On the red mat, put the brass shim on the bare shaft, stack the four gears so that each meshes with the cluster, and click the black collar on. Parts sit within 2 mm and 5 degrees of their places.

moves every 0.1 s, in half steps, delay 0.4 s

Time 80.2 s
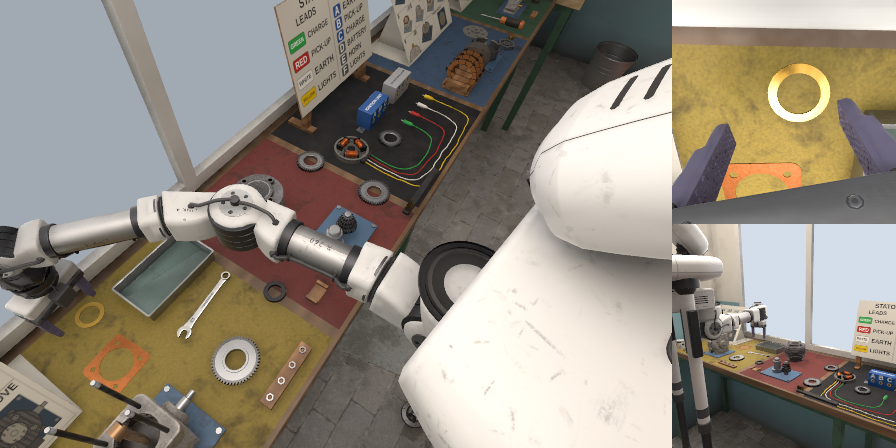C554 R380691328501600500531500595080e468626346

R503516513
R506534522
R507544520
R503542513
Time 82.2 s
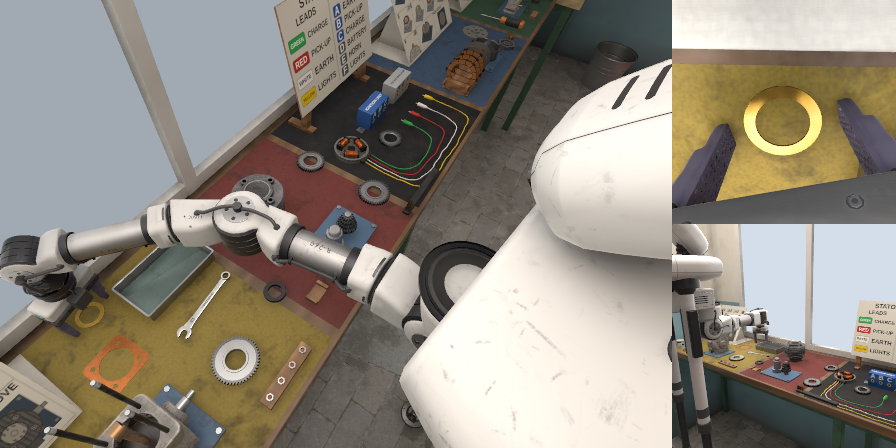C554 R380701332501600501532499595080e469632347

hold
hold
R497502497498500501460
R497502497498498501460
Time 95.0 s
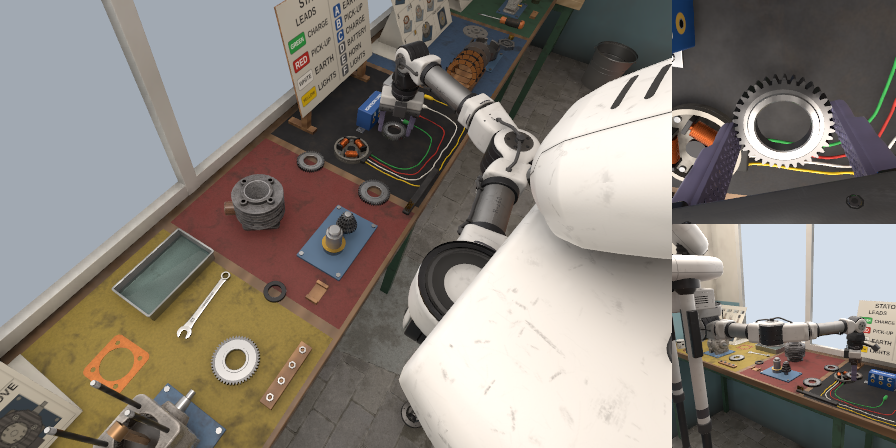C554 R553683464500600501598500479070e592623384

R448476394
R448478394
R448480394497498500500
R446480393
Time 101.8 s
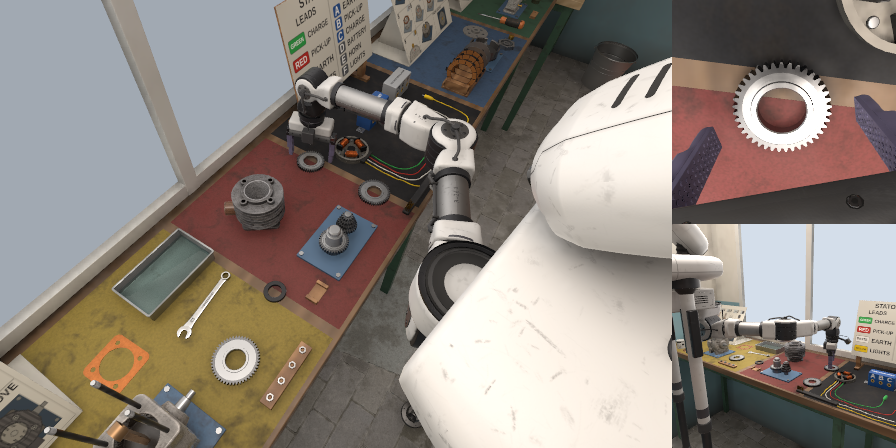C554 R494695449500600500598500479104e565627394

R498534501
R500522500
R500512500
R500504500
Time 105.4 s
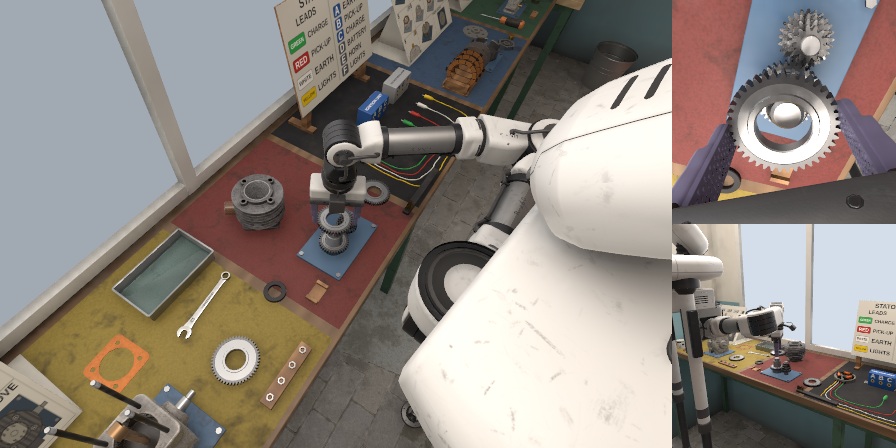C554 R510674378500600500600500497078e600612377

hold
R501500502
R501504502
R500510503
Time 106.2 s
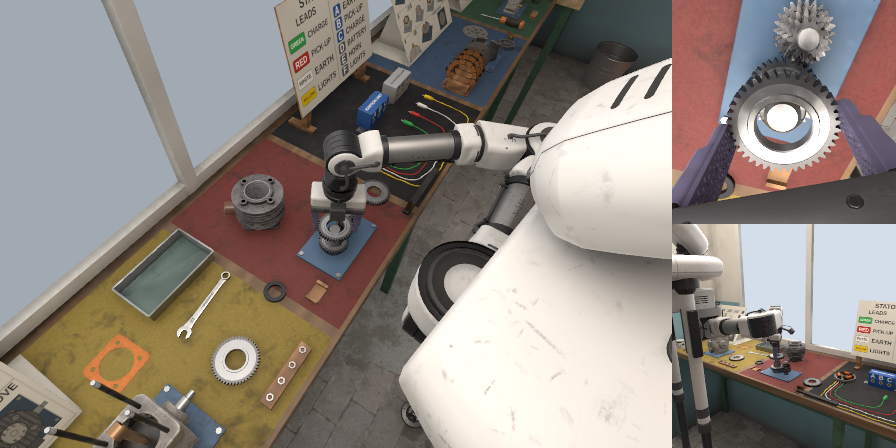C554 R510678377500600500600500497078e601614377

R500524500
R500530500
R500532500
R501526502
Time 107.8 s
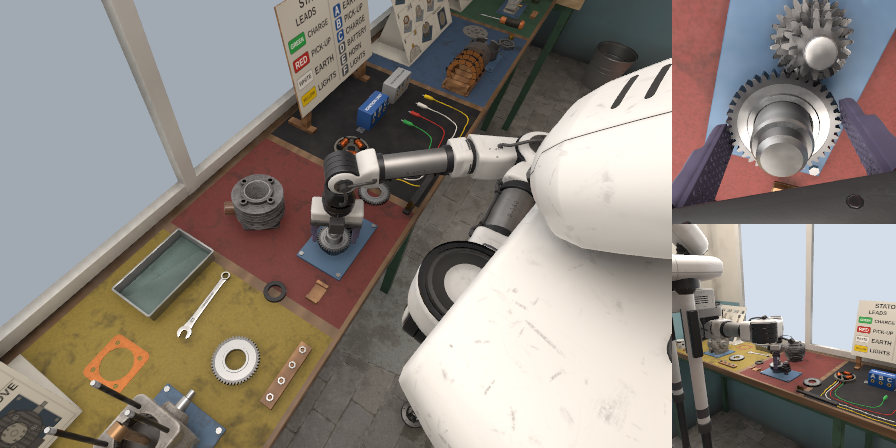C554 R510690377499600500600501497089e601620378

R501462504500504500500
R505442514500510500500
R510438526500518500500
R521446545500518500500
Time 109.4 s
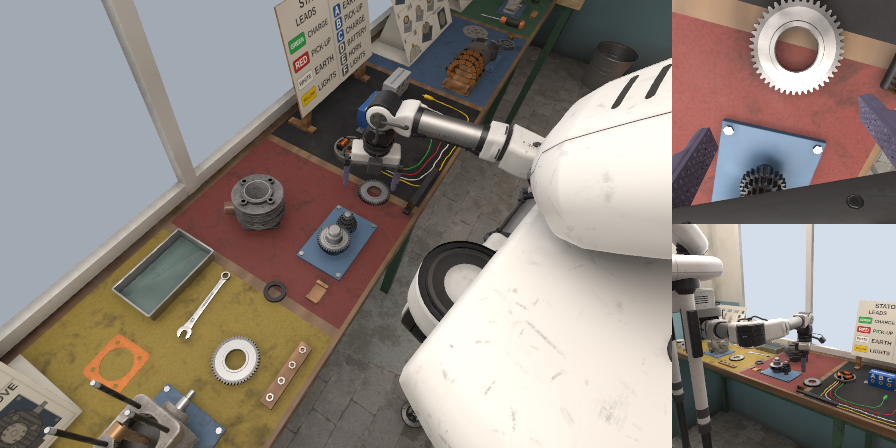C554 R534683415500600499600500492110e611619369

hold
R500502500
hold
hold
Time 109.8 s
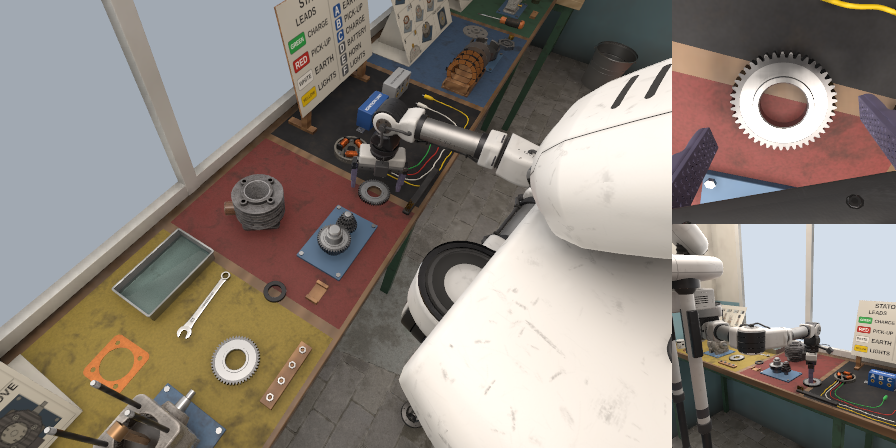C554 R538694421500600500600500492110e612624369

R498516501
R500530503
R500530503
R501520502
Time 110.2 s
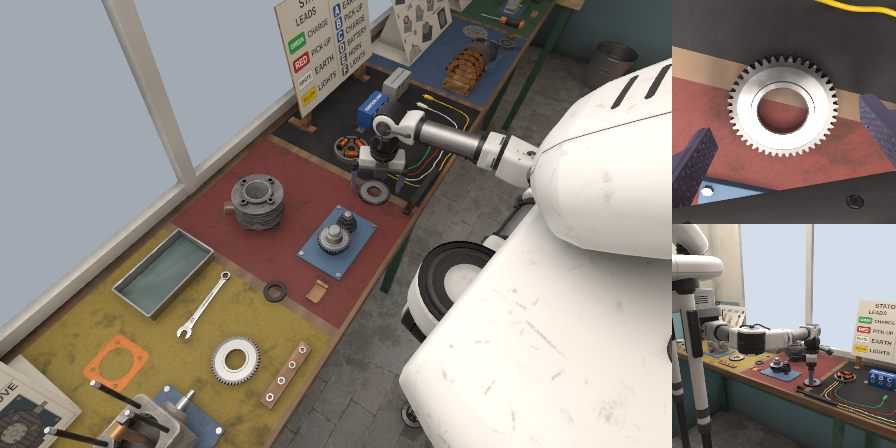C554 R539695422500600500600500492110e612625369

Re502512499
hold
R500500500
hold
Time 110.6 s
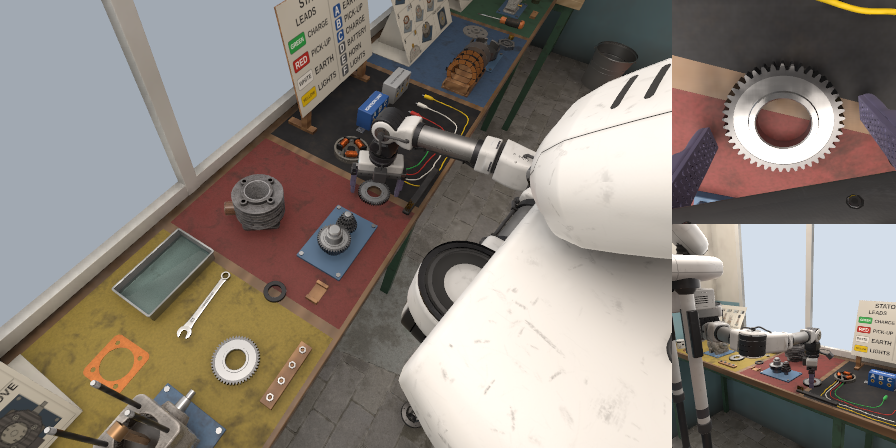C554 R538699422500600500600500492110e611627370

R500500500500498500460
R500500500500498500460
R500500500500500500460
hold
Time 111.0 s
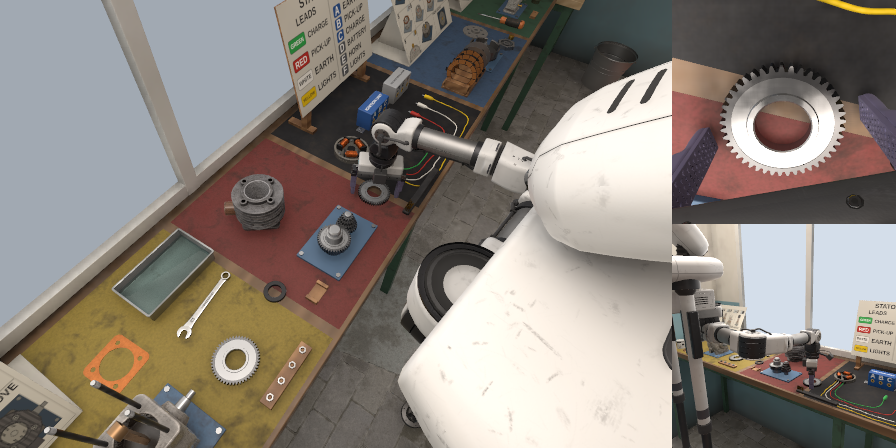C554 R539700422500600500600500492110e611629369

R500500500500500500460
R500500500500500500460
R500500500500500500490
R500500500500500500490
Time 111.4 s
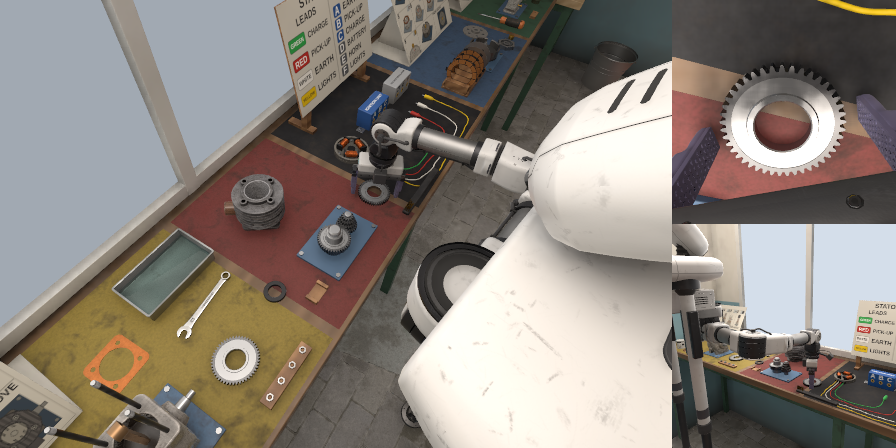C554 R539700422500600500600500493100e611629369

R499496498500500500490
R496476495
R492452488
R482430473
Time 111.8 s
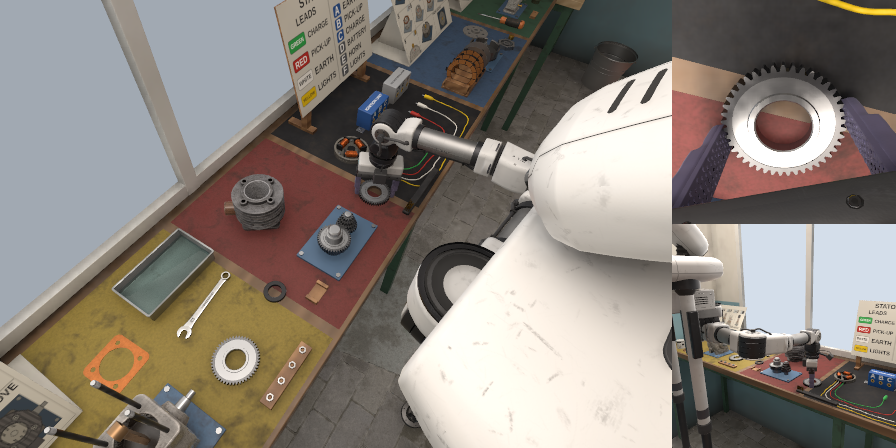C554 R539700422500600500600500493086e612629369

R472420456500502500500
R464418444500504500500
R458424436
R453434427
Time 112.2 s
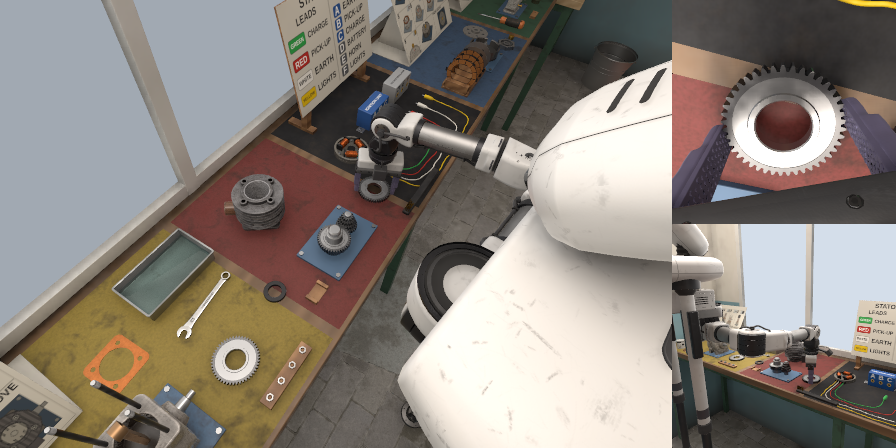C554 R538694420500600500600500492086e612627369

R450442421497496500500
R449452417497492500500
R446462414
R446482414
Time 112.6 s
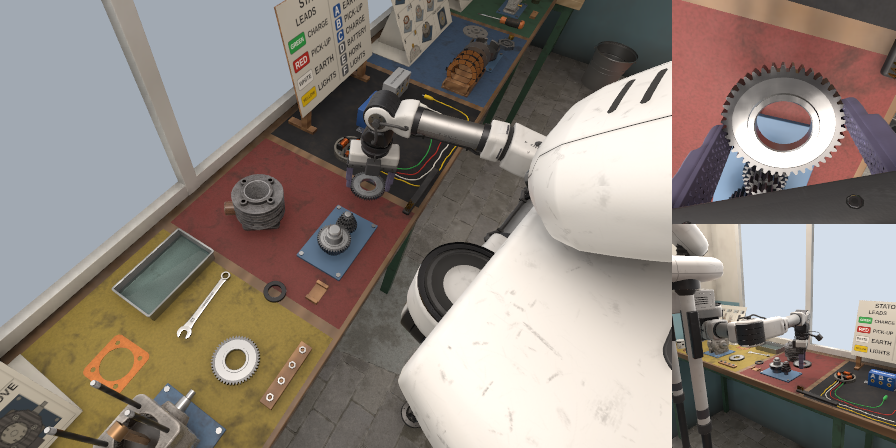C554 R530678409500600501600500490086e611618368

R449500417
R455520430
R465530445e474510525
R480536465500502500500e483520520
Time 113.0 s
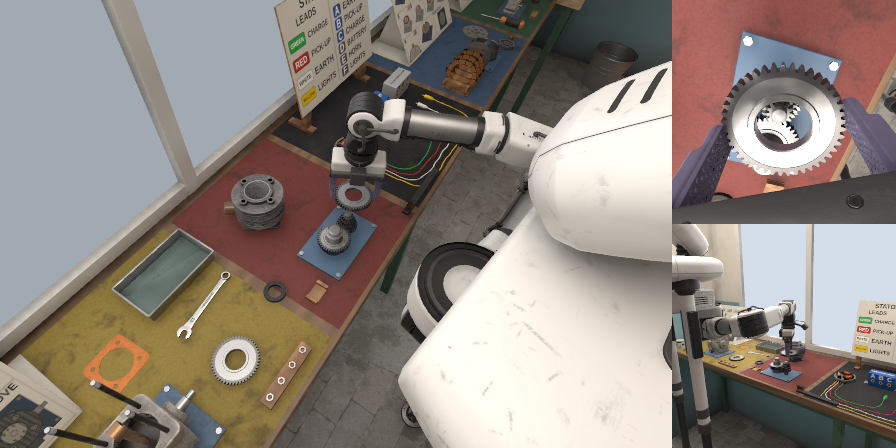C554 R519669392500600500600500494086e608611370

R490532482e489516512
R495520494
hold
hold
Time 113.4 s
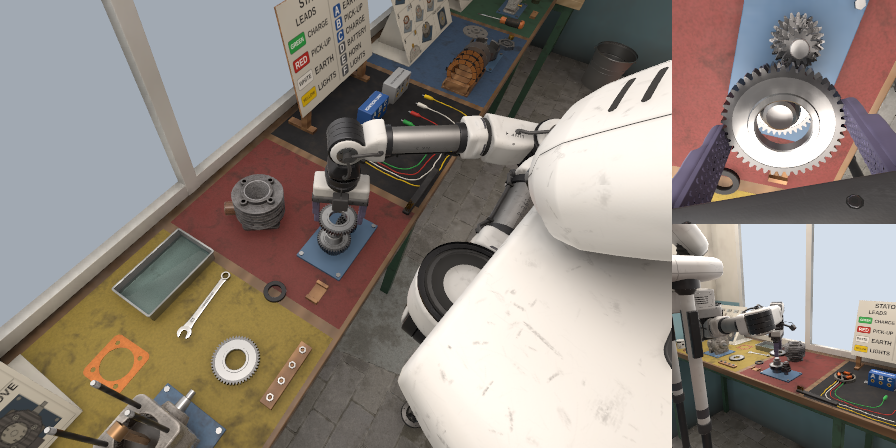C554 R511673378500600500600500494086e602610375

hold
hold
R501502502
R501506502500498500500
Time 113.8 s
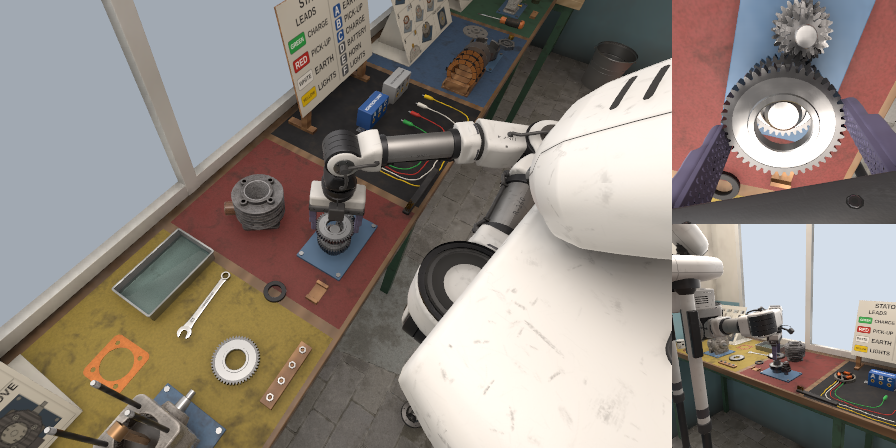C554 R510677377500600500600500493086e600613377

R501512502
R500514500
R499516498
R500514500
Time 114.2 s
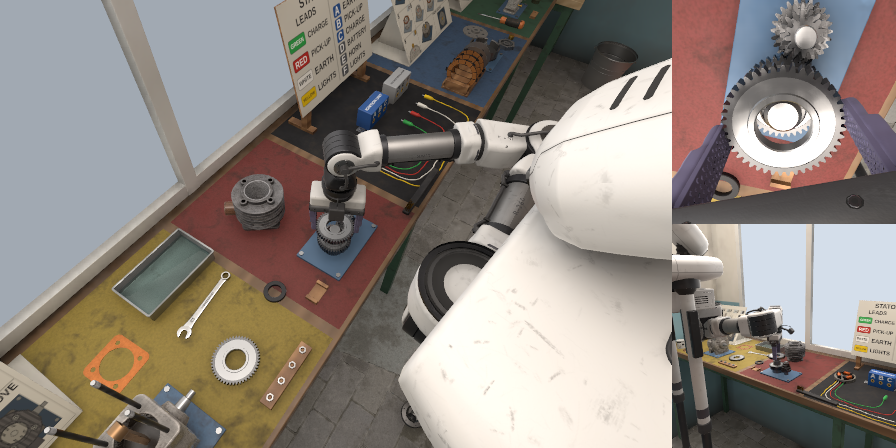C554 R510677377500600500600500493086e600613377

R500514500
R500516500
R500518500
R500518500
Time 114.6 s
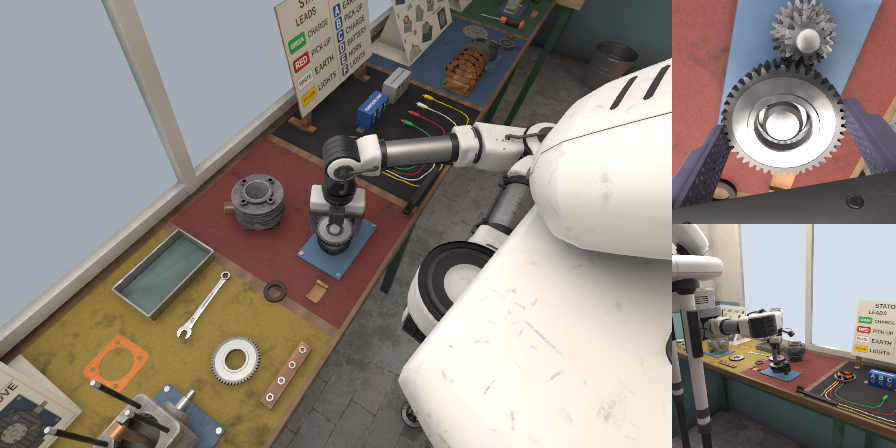C554 R510681377500600500600500494086e600614377

R500514500
R500510500
R500504500
hold
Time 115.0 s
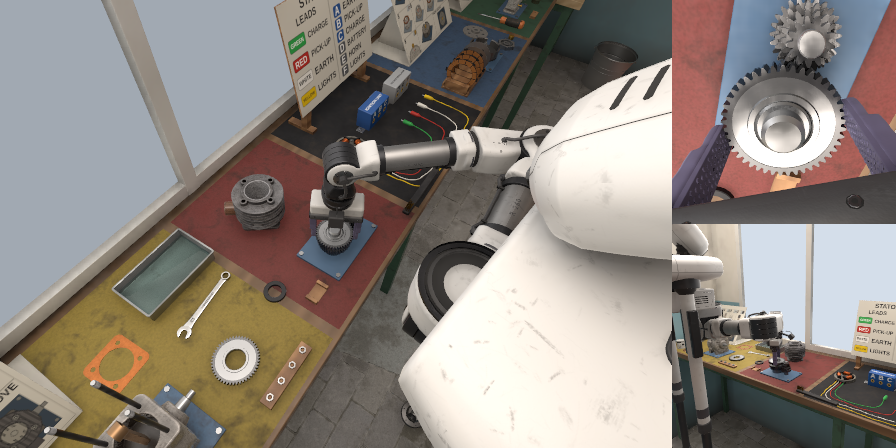C554 R510685377500600500600500494086e600616378

hold
R502500499500500500524
hold
hold
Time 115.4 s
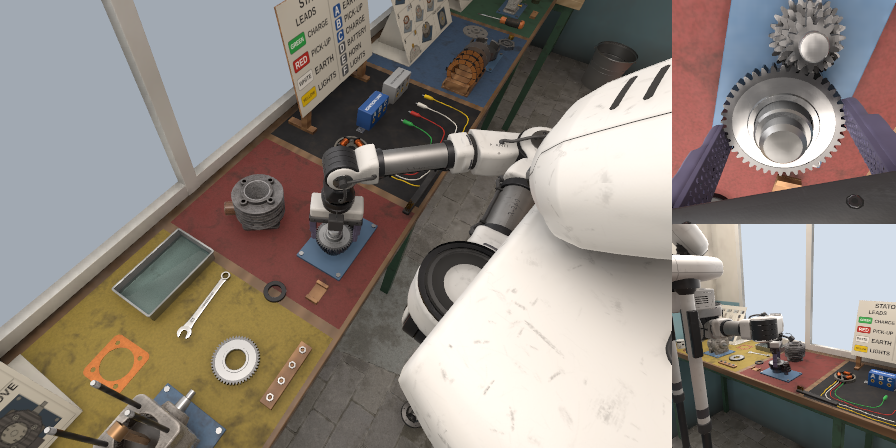C554 R510687377500600500600500494086e600617378

hold
hold
hold
R500496500
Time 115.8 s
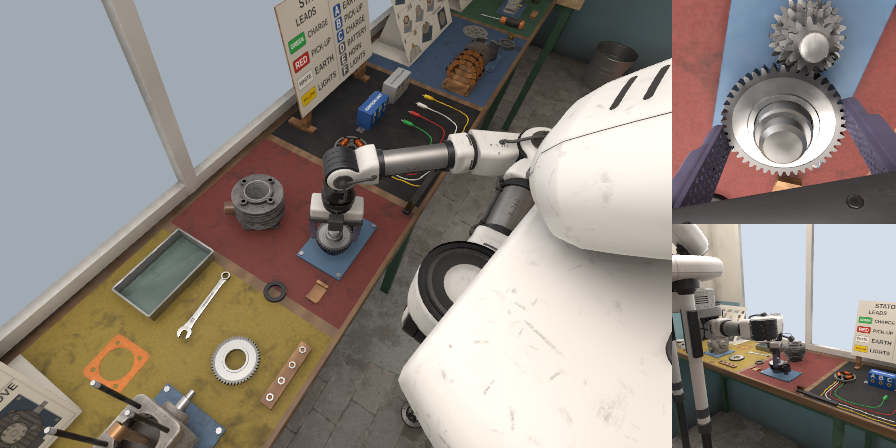C554 R510687377500600500600500494092e600617378

R498474494
R494450487
R484438466
R472440447
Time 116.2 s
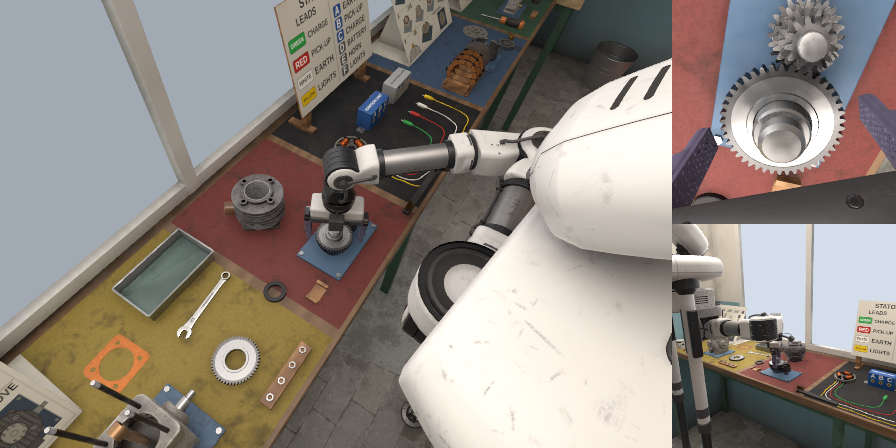C554 R510687377500600500600500494110e600617378

R451456429500498500500
R433472420498496501500
R422488417497494500500
R421498415499494498500
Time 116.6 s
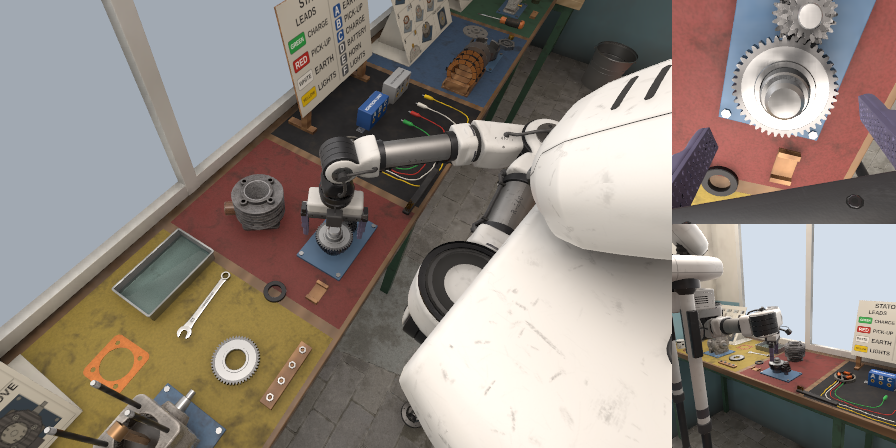C554 R508677372500600500600500494110e599613378

R422508411500494500500
R427514410
R431518409498496501500
R434522406498496501500
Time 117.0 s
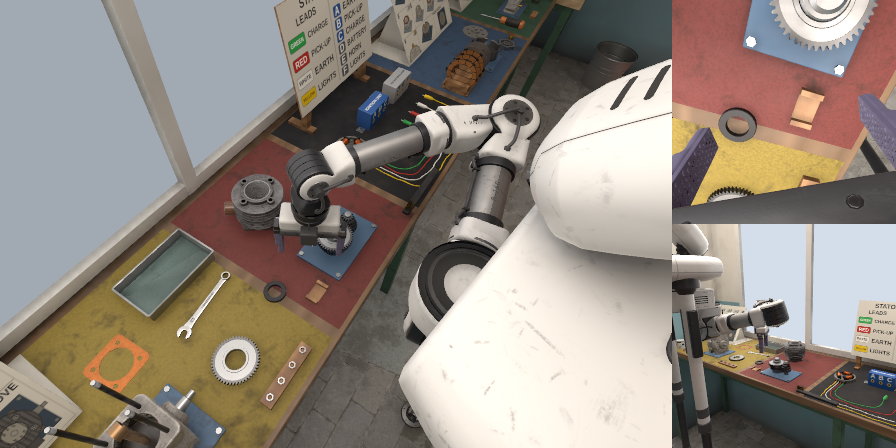C554 R494671356500600500600500497110e582606386

R436526405498494501500
R437532406498494501500
R438538411498494501500
R443546417498494501500e376530473
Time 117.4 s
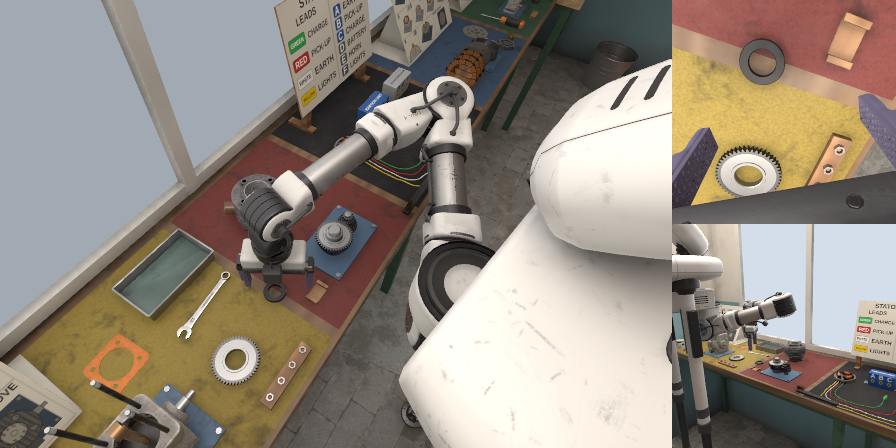C554 R480675337501600500600499500110e554603391

R454552432
R465552448498496501500
R477548467
R487540482
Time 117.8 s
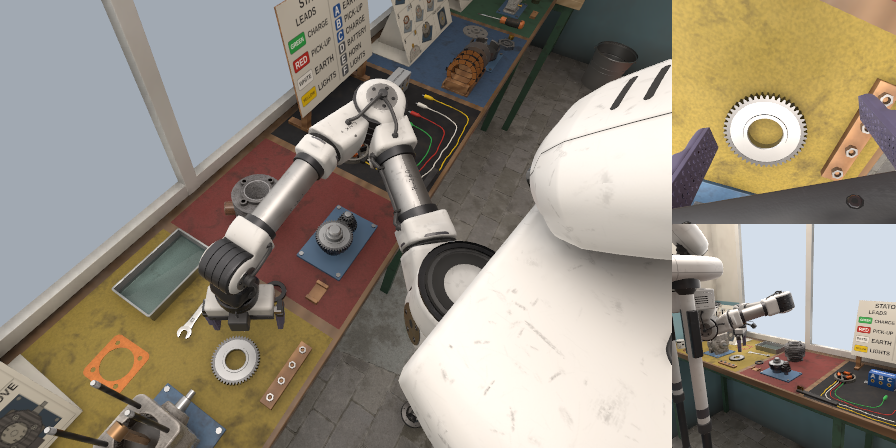C554 R467682318501600500600499504110e525604388

R495524494
hold
hold
hold
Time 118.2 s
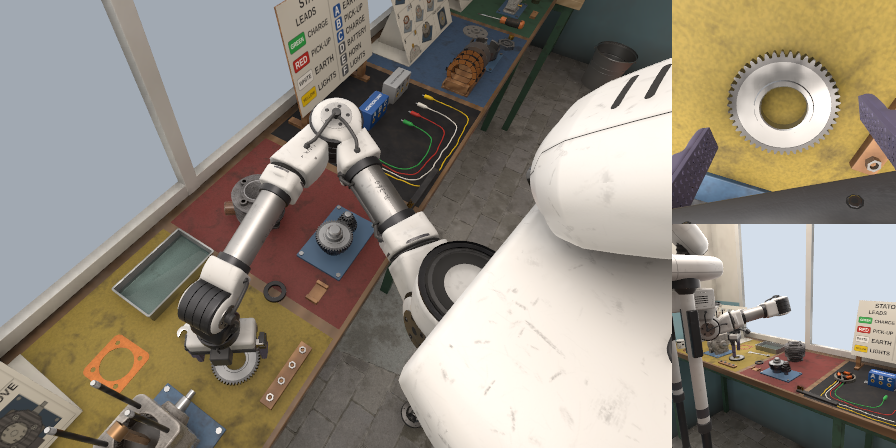C554 R460692308501600500600500507110e507610383

R503514503
R505528503
R504528502
R503518500
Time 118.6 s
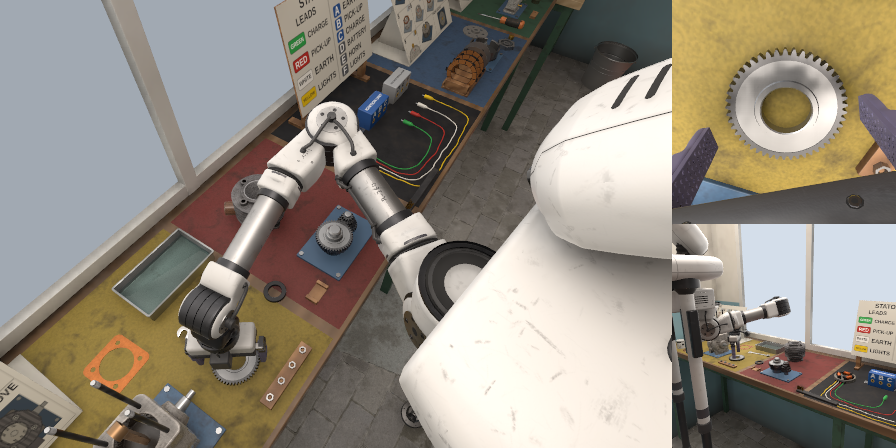C554 R460694308500600500600500506110e506612383

R500508500
hold
hold
hold
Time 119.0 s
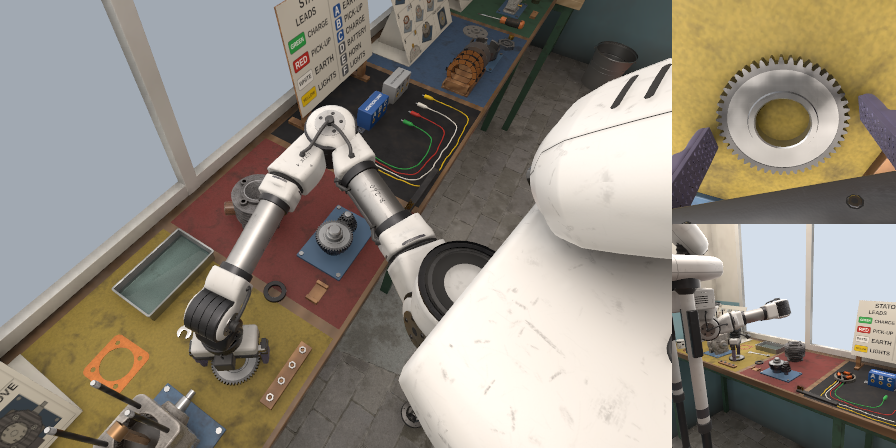C554 R461699308500600499600500506110e506614383

R500500500500500500460
R500500500500500500460
R500500500500500500460
R500500500500500500460
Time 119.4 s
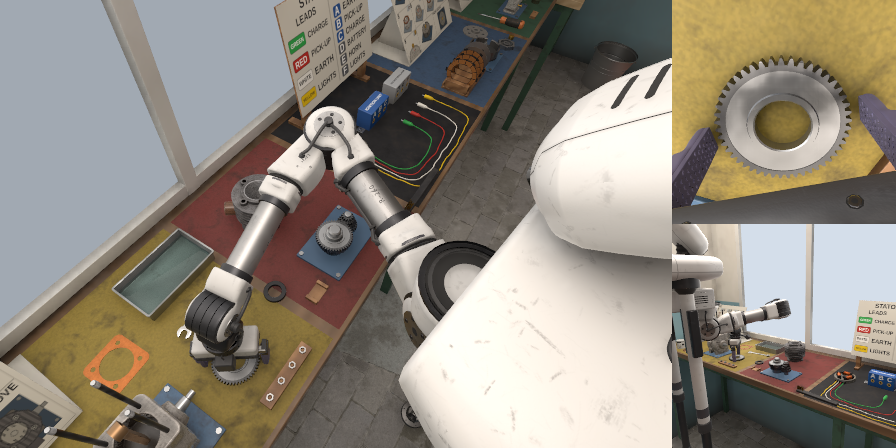C554 R461700308500600500600500507110e505615383

R500500500500500500460
R500500500500500500490
R502486506500500500490
R508464512500500500490
